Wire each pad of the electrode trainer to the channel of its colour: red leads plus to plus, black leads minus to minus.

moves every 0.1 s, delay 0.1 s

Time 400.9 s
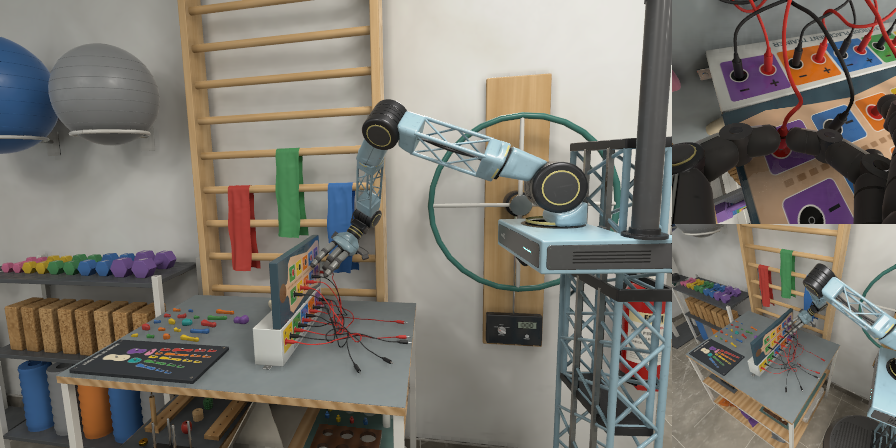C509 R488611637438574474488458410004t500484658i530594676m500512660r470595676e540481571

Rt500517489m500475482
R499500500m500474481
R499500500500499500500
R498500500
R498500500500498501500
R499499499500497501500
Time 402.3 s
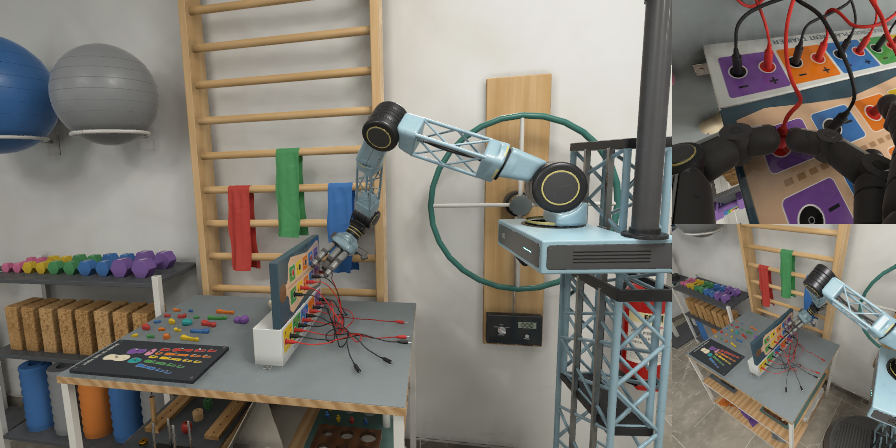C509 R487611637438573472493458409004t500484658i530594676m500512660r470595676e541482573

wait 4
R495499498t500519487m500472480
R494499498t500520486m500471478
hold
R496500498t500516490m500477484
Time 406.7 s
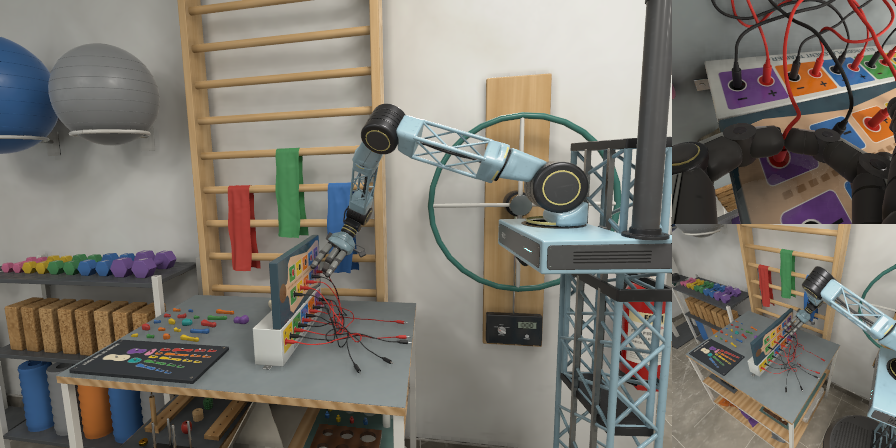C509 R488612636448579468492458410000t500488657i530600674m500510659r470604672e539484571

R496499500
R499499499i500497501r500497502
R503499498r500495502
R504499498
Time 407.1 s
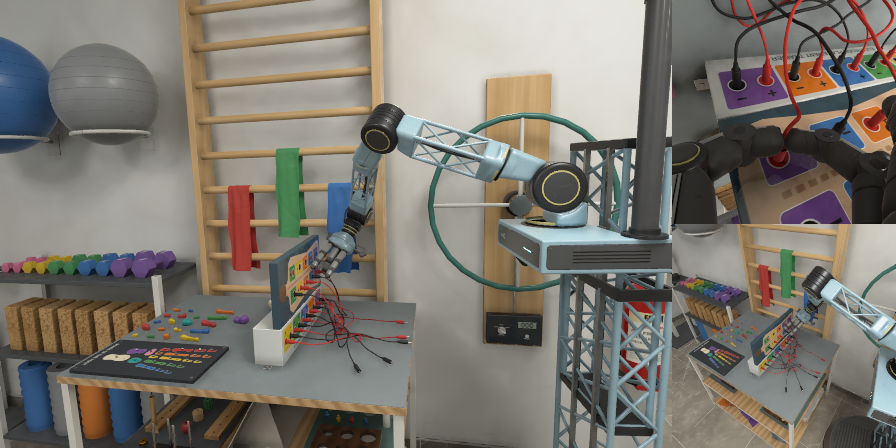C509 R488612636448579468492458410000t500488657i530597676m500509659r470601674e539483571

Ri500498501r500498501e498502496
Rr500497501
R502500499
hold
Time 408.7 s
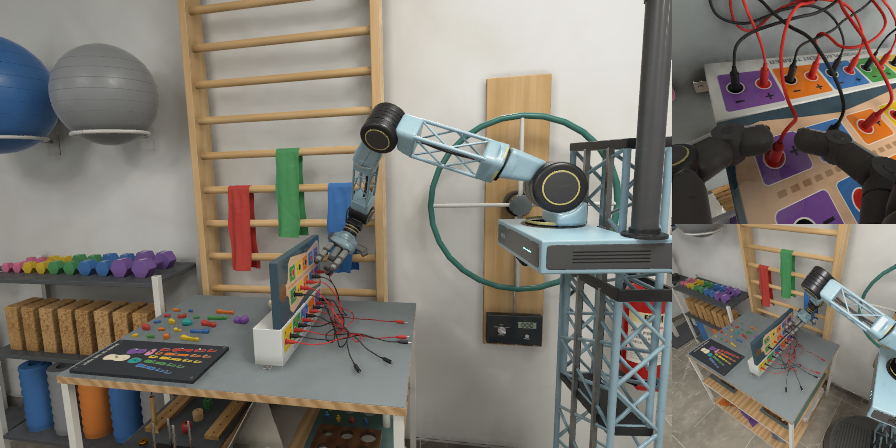C509 R491610635448579467493458409017t500478658i530623658m500519660r470624657e540482569

R532480476502488500500i500502498
R537485466502480499500
R537491461503473499500
R537497463503468499500
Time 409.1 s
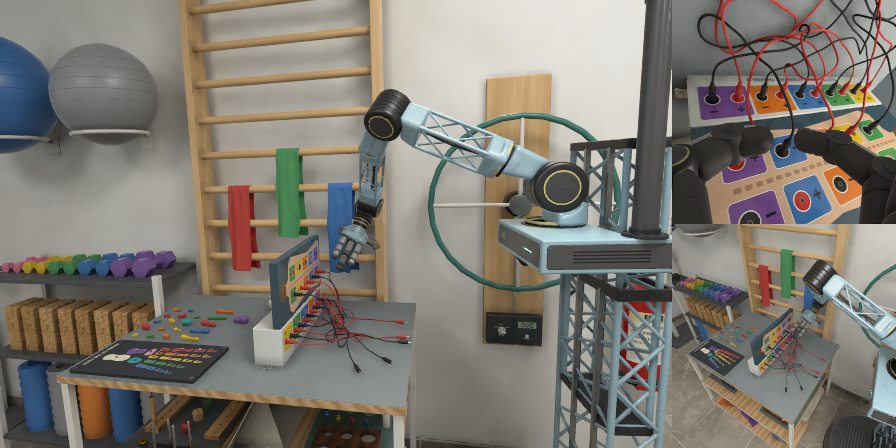C509 R503605624455580460511461409017t500478658i530623659m500519660r470624657e542475565

R536499468504466499500
R534500473503464499500
R530500477503463500500
R526500480503463501500i500503497e496503485
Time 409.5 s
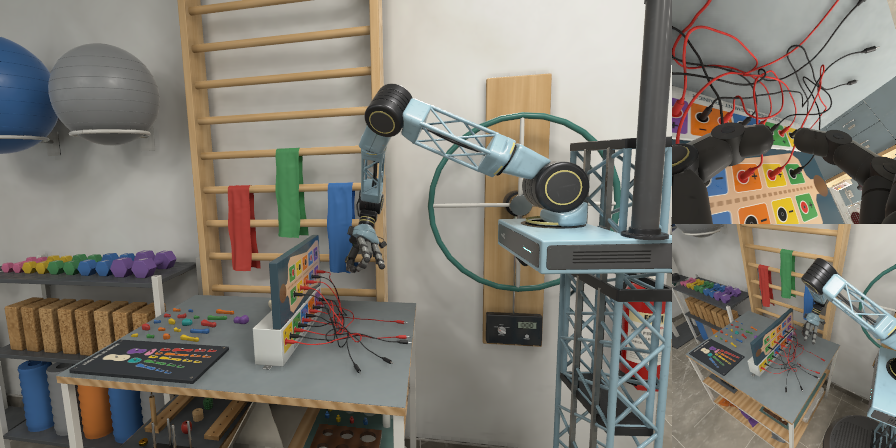C509 R518604612477583449552466421017t500478658i530623659m500519660r470625657e542472560

R522501481504463501500
R520504481504462502500
R518508481503462502500
R518515482502463502500
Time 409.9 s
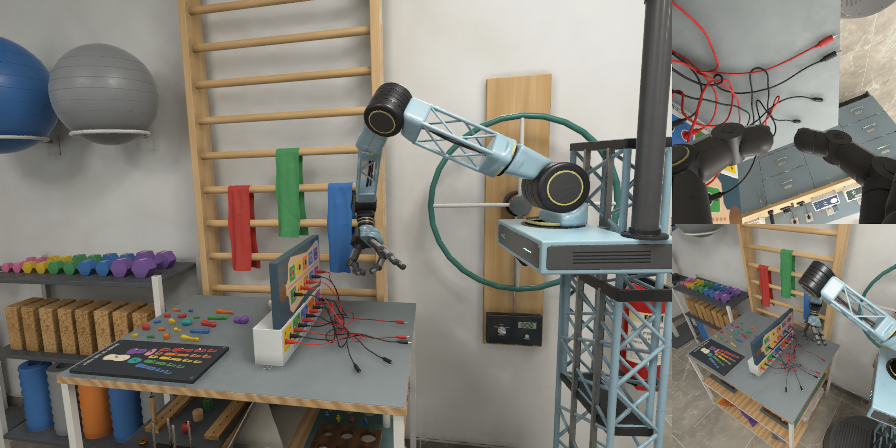C509 R529606603504585448588473461017t500478658i530622659m500519660r470625657e540472552

R517522481502463503500
R517527481502463503500
R518528482502464503500e493511474
R518529482501464504500e493512473
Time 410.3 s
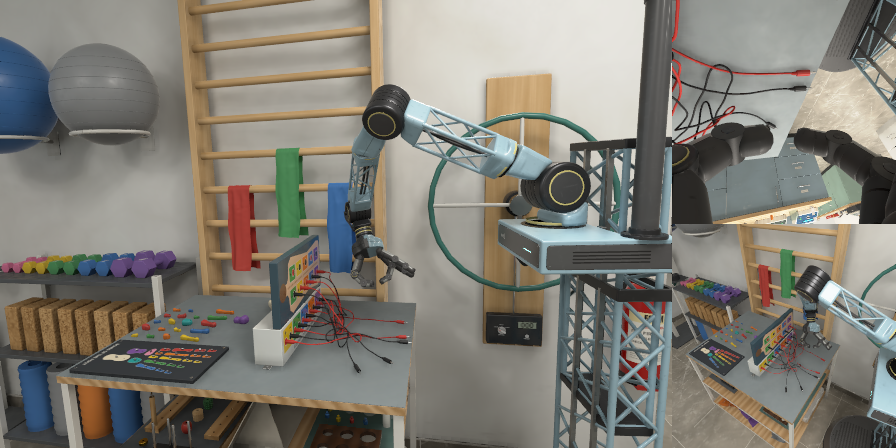C509 R536616596524587457597478509017t500478658i530622659m500519660r470625657e538476543

R518528482501464504500e495509473
R517528481500464504500
R517528482500464504500
R517529481499464504500
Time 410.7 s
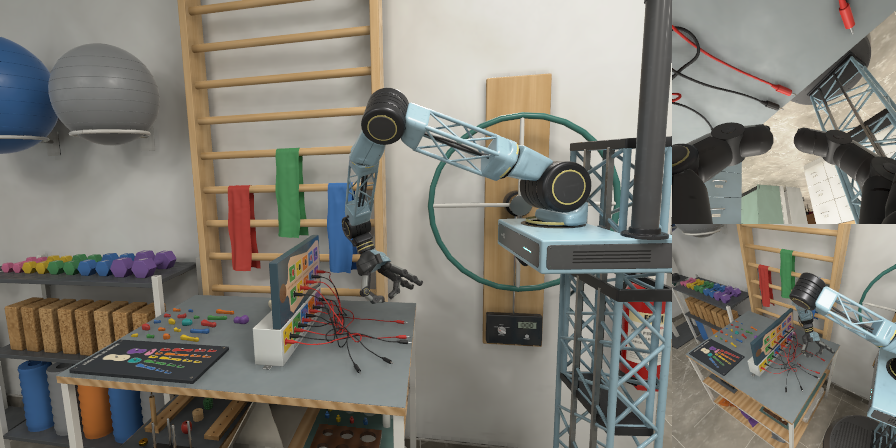C509 R543626590535589470585483550017t500478658i530622659m500519660r470625657e536478536

R517528482499465504500
R516525483499468503500
R514522486499473502500
R510516489499480502500
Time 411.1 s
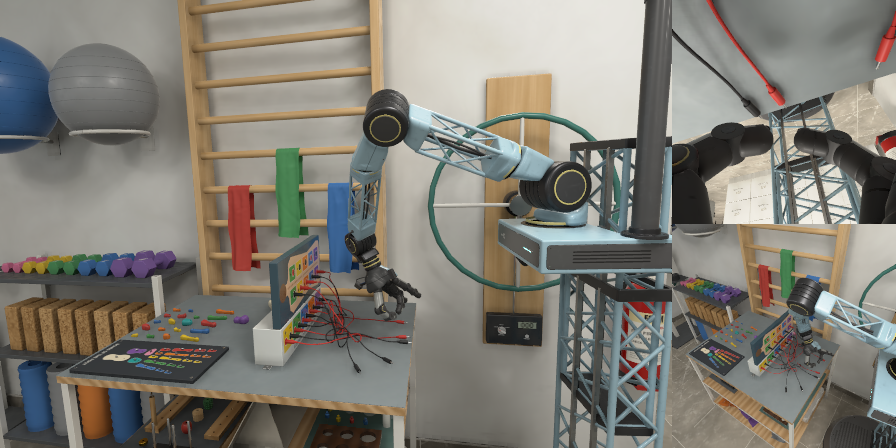C509 R549637583541590487553488584017t500478658i530622659m500519660r470625657e536480528

R506510494499488501500
R503504497500494501500
hold
hold
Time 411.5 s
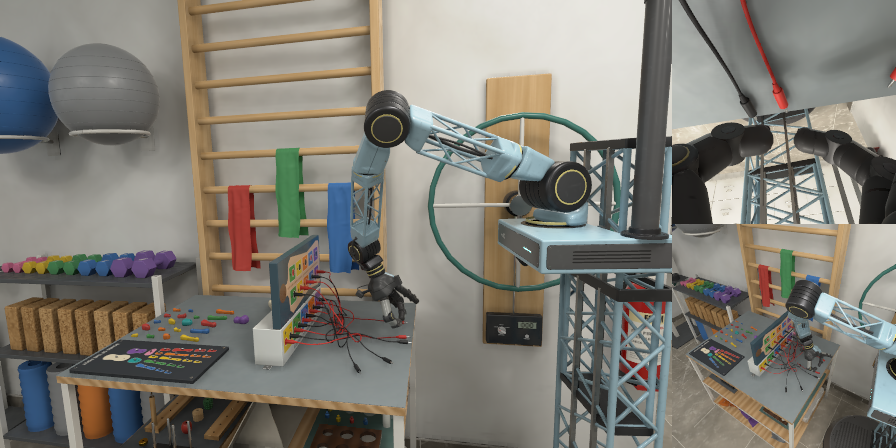C509 R552640581541591493539490592017t500478658i530622659m500519660r470625657e536480524

hold
R498504502499502496500
R496509503497504493500
R495518504496505491500
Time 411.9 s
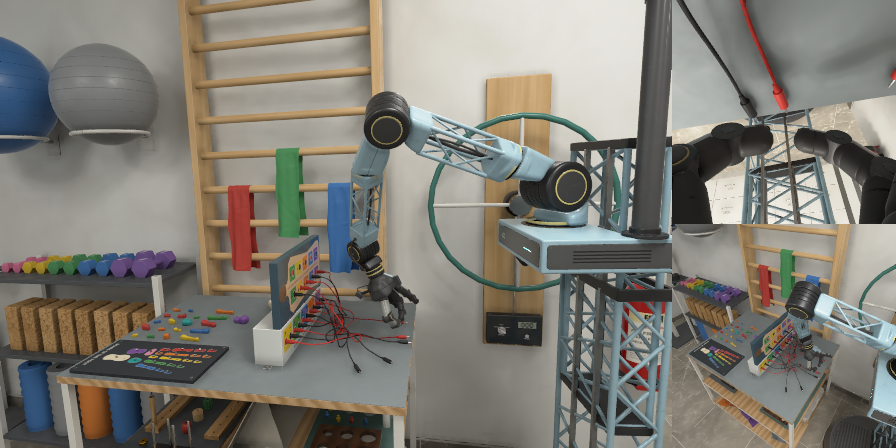C509 R551641581544589491540489591017t500478658i530622659m500519660r470625657e536482524

R495524505496504492500
R497525503
R499521501
R501514499500501500500
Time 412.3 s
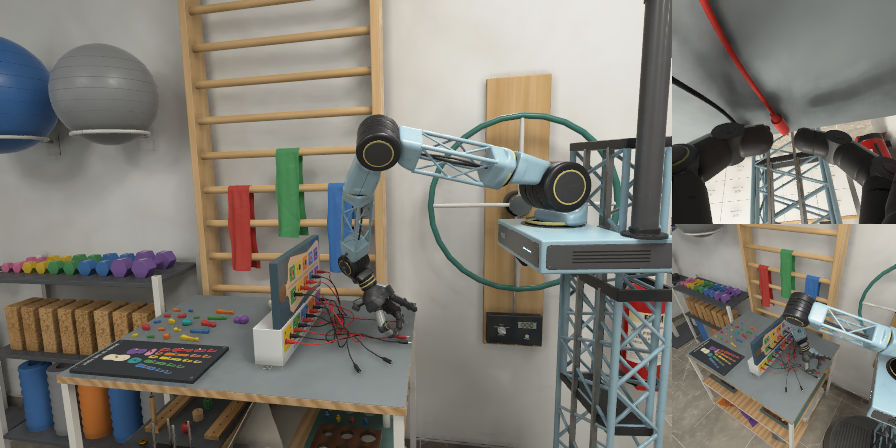C509 R550651582551585485543489589017t500478658i530623659m500519660r470625657e530497529

R503508498i500502498
R503505497i500498502
R505503497i500498502
R506503497498500501500
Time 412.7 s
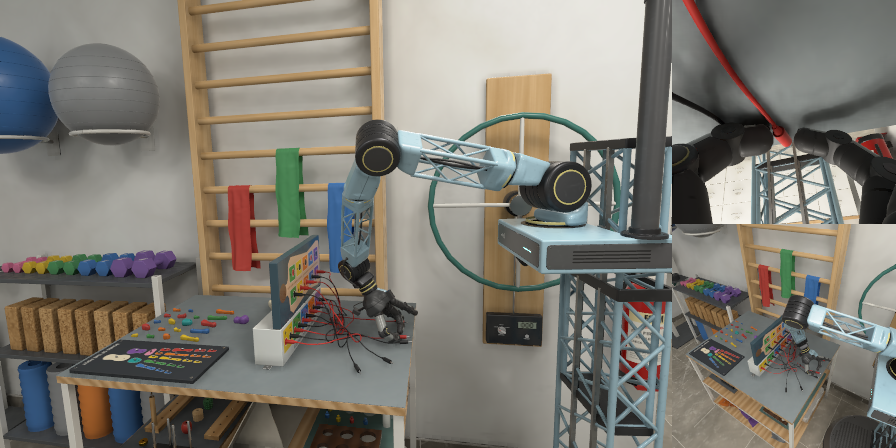C509 R551653582552585487544487589017t500478658i530627655m500519660r470625657e530499528

R504503498i500498502
R502503498i500497502
hold
Ri500496503
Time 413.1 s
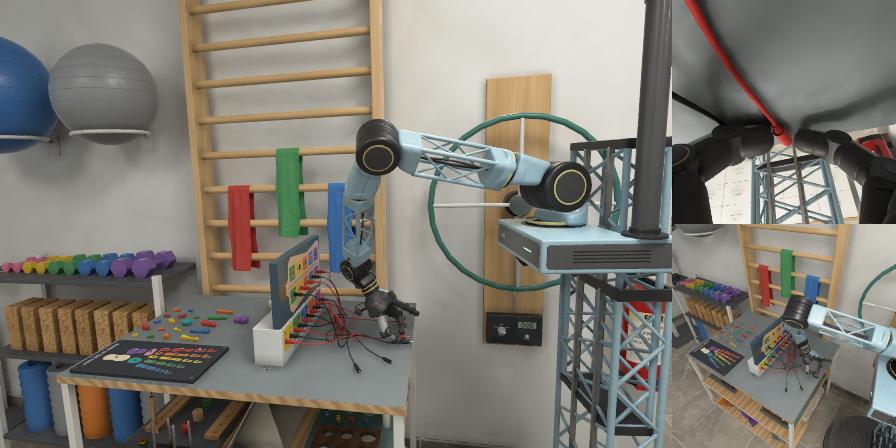C509 R552653582551585487544488589017t500479657i530628654m500519660r470625657e530498528

Ri500495504
R501503499i500495504
Ri500494504
Ri500494504
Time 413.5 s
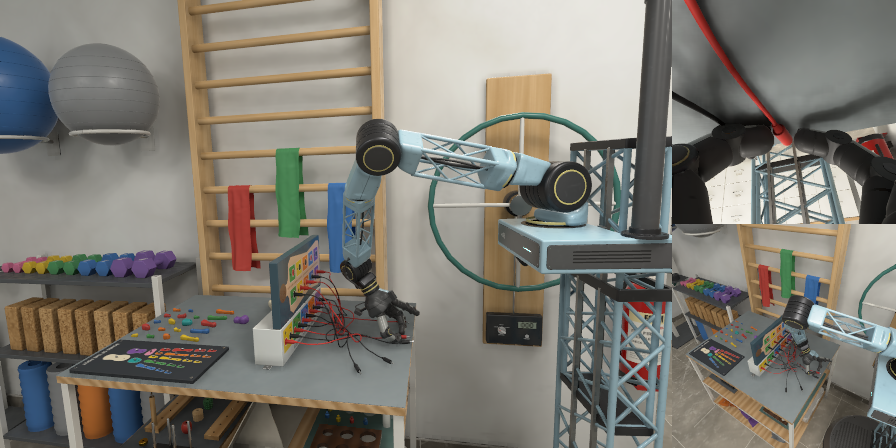C509 R552653582551585487544487589017t500479657i530626656m500519660r470625657e530498527

Rt500503501i500498502m500496500
Rt500505501i500499501m500495500
Rm500495500
Rt500504500m500495500
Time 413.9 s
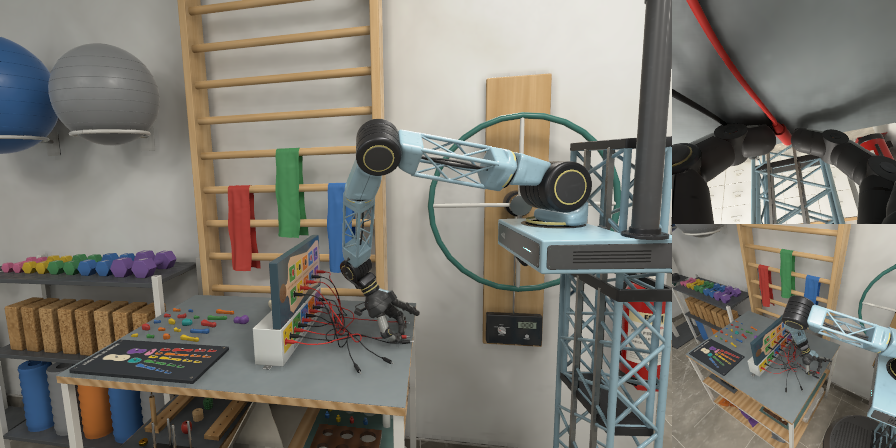C509 R552653581551585487544487589011t500482658i530626655m500516660r470625657e530498527

Rt500504500m500495500
Rt500500499m500498499
Rt500502498i500495505m500495497r500495504
Rt500503498i500491508m500495497r500493506
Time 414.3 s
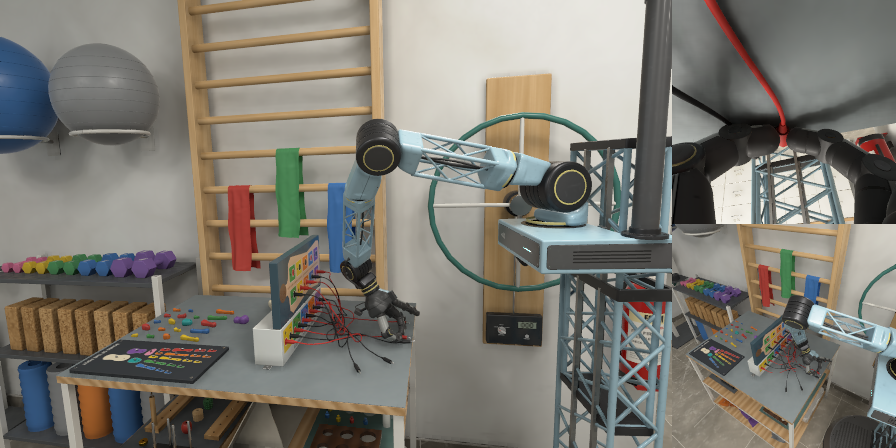C509 R552653581551585487544487589005t500484658i530627655m500512660r470624657e530498527

R501501500t500503499i500489510r500493506
R500497500i500490509r500492506
R500493500i500491508r500492506
R501490499i500490508r500492506
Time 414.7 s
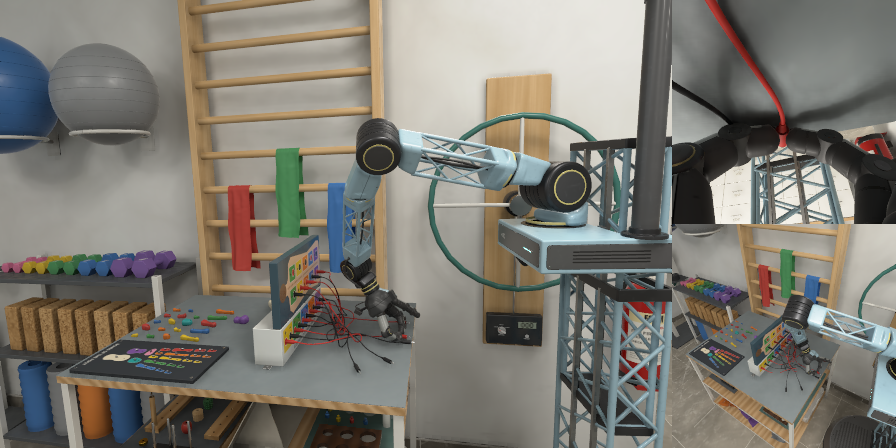C509 R552652582551585487544487589005t500484658i530624658m500512660r470616664e530498527

R501491499i500490508r500492505
R501495500i500492506r500492505
Rt500502499i500498501m500496498r500496503
Rr500497502
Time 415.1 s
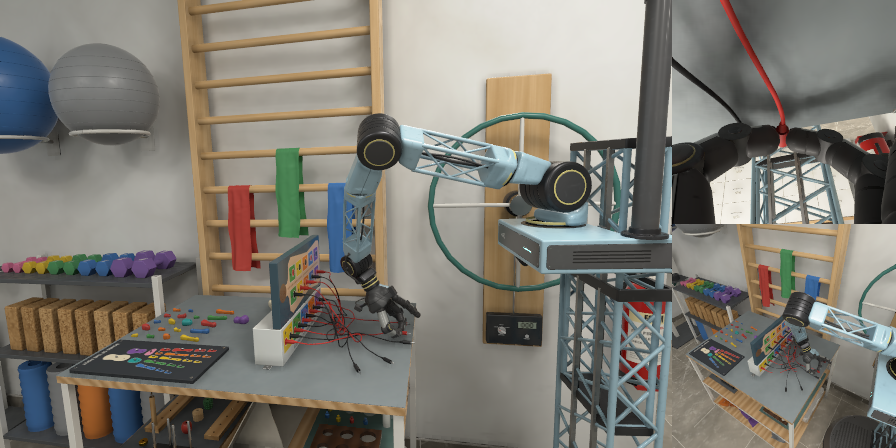C509 R552649582551585486544489589005t500484658i530612667m500512660r470606671e531495528

Rt500503499m500495498r500497501
Ri500501500r500499500
Rr500498501
Ri500499500r500497501
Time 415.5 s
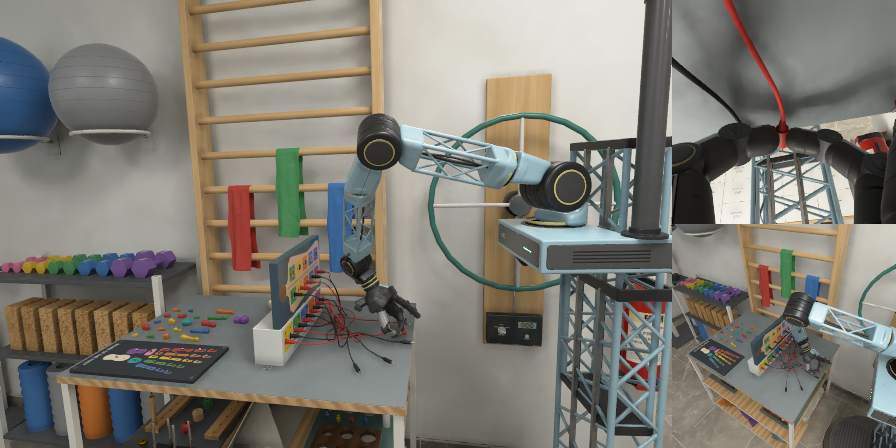C509 R552649581551585486544488589004t500484658i530613667m500511660r470604672e531495528

Ri500498501
Ri500495503r500497501
Ri500492505
hold
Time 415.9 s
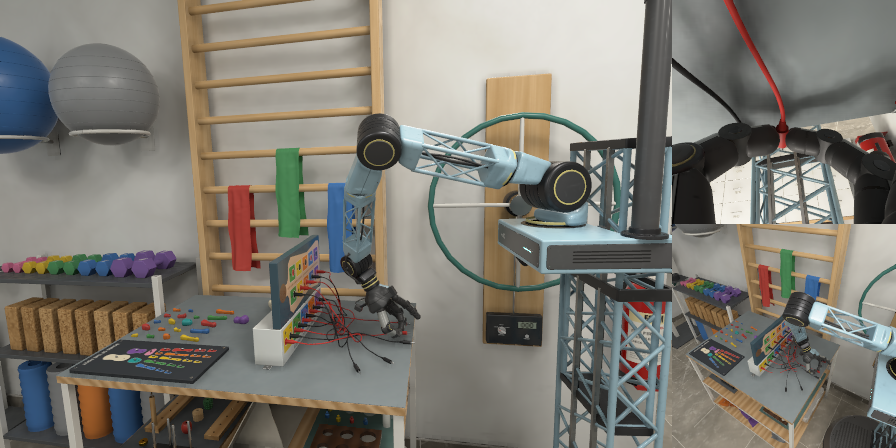C509 R552649581551585486544489589004t500484658i530612667m500511660r470600673e531495528

hold
Ri500492505
hold
hold
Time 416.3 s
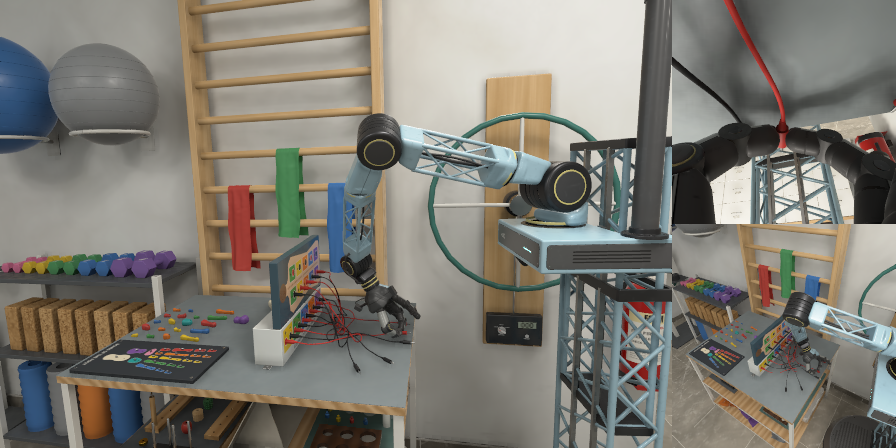C509 R552649581551585486544488589004t500484658i530610668m500511660r470600673e531495528

hold
hold
hold
R501492500
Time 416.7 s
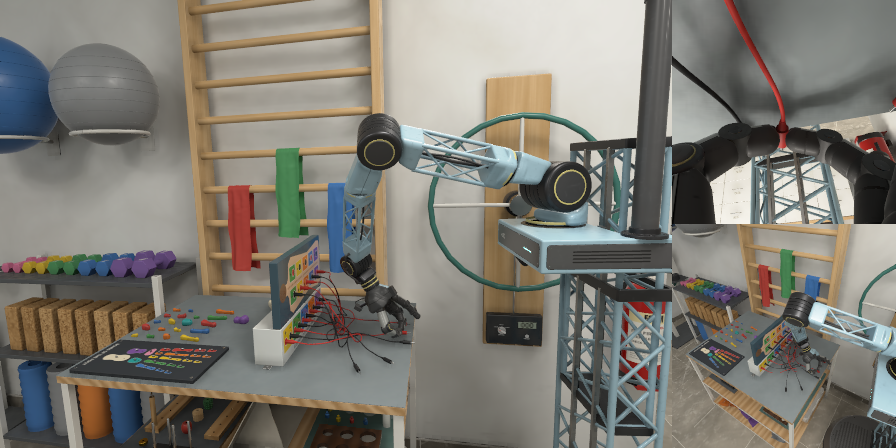C509 R552649581551585486543488589004t500484658i530609669m500511660r470600673e531495527

R500481502498499500500t500506496i500495503m500491495r500502499
R498466510498497500500t500509495i500496502m500486492r500501500e508476498
R496460518499494500500t500506496i500495502m500491495r500498502
R495476522499492500500t500506497i500495503r500495503
